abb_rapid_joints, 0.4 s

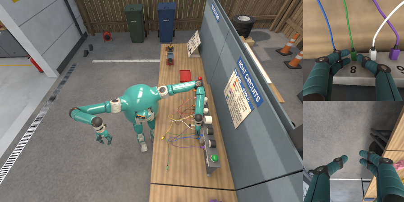R joints 125 109 -81 126 110 -100 -27, 342 -369 1155, 21 -9 -97, 33 94 -2, 28, tips 0 -23 145, 12 22 147, -12 22 147. L joints 94 99 -105 113 85 -55 2, 415 450 877, 17 7 -98, -83 55 -10, 15, tips 0 16 144, 12 -18 146, -12 -15 146. Torso joints 467. Base. Camera 887 -97 2197, -60 15 -78, 32 95 -7
T_ROB_R: MoveAbsJ [125.1,108.8,-81.1,125.5,110.0,-99.6,-26.8], vmax, fine, tool0;
T_ROB_R: g_MoveTo 27.8;
T_ROB_R: Set_thumb [0.0,-22.8,145.3];
T_ROB_R: Set_index [11.5,21.7,146.7];
T_ROB_R: Set_middle [-11.5,22.5,147.1];
T_ROB_L: MoveAbsJ [94.0,99.0,-104.8,112.9,85.0,-54.7,2.5], vmax, fine, tool0;
T_ROB_L: g_MoveTo 15.0;
T_ROB_L: Set_thumb [0.0,15.6,144.4];
T_ROB_L: Set_index [11.5,-18.1,145.9];
T_ROB_L: Set_middle [-11.5,-15.0,146.2];
Set_torso [467.1];
Set_base [0.0,0.0,0.0];

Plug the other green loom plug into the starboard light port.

T_ROB_R: Set_thumb [0.0,-22.0,145.5];
T_ROB_R: Set_index [11.5,21.6,146.7];
T_ROB_R: Set_middle [-11.5,22.6,147.0];
T_ROB_L: MoveAbsJ [102.2,107.4,-96.3,123.2,90.9,-69.4,-4.8], vmax, fine, tool0;
T_ROB_L: g_MoveTo 25.9;
T_ROB_L: Set_thumb [0.0,22.2,145.5];
T_ROB_L: Set_index [11.5,-21.3,146.9];
T_ROB_L: Set_middle [-11.5,-20.9,146.2];
Set_base [0.0,-0.1,0.0];
